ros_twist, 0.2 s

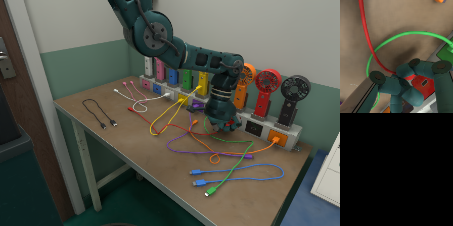R 466 -144 11, 38 -1 -92, 92 1 38, 15, tips 0 29 104, 8 5 134, -8 5 134. Base. Camera -111 -419 439, 64 58 -50, 68 -73 1

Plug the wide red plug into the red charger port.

twist: {linear: {x: 0.022, y: -0.005, z: 0.017}, angular: {x: 0.00, y: -0.04, z: -0.04}}
gripper: {position: 0.000}
thumb: {thumb_x: 0.000, thumb_y: 0.000, thumb_z: 0.000}
index: {index_x: 0.000, index_y: 0.000, index_z: 0.000}
middle: {middle_x: 0.000, middle_y: 0.000, middle_z: 0.000}
cmd_vel: {linear: {x: 0.000, y: 0.000}, angular: {z: 0.00}}
